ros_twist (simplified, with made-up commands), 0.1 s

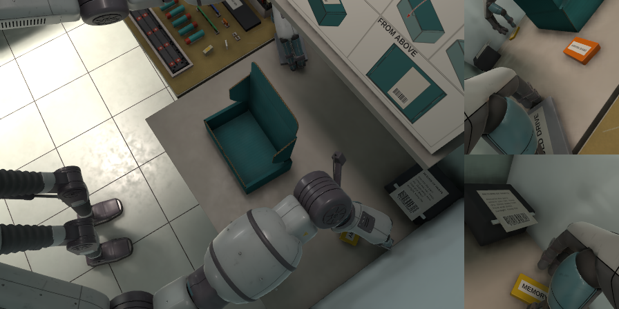R 885 -418 49, 6 6 -100, 69 -72 -1, 58, tips 21 18 153, 30 97 155, 5 97 155. L 942 133 19, 19 -2 -98, 11 99 0, 119, tips 21 11 153, 30 -129 154, 6 -130 155. Base. Camera 613 -455 934, 6 33 -94, 94 -34 -6

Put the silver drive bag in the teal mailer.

right_twist: {linear: {x: 0.000, y: 0.000, z: 0.000}, angular: {x: 0.00, y: 0.00, z: 0.00}}
right_gripper: {position: 0.059}
right_thumb: {thumb_x: 0.000, thumb_y: 0.000, thumb_z: 0.000}
right_index: {index_x: 0.000, index_y: 0.000, index_z: 0.000}
right_middle: {middle_x: 0.000, middle_y: 0.000, middle_z: 0.000}
left_twist: {linear: {x: 0.000, y: 0.000, z: 0.000}, angular: {x: 0.00, y: 0.00, z: 0.00}}
left_gripper: {position: 0.112}
left_thumb: {thumb_x: 0.000, thumb_y: -0.050, thumb_z: 0.006}
left_index: {index_x: -0.001, index_y: 0.010, index_z: 0.005}
left_middle: {middle_x: -0.002, middle_y: 0.037, middle_z: 0.003}
cmd_vel: {linear: {x: 0.000, y: 0.000}, angular: {z: 0.00}}
